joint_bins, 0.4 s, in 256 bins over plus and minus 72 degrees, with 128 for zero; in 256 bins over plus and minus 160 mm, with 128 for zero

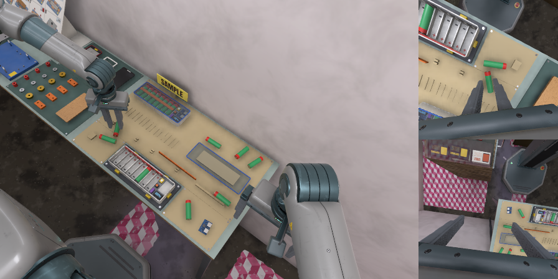R joints -11 115 28 120 -60 90 -141, 419 -432 303, 0 0 -100, 0 100 0, 128. L joints 102 41 -114 121 -90 71 -68, 509 194 44, -1 -1 -100, -56 83 0, 27. Torso joints 683. Base. Camera 174 -385 949, 47 25 -84, 60 -80 9

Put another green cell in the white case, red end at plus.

128 128 128 128 128 128 128 255 128 128 128 128 128 128 128 54 128 128 128 128
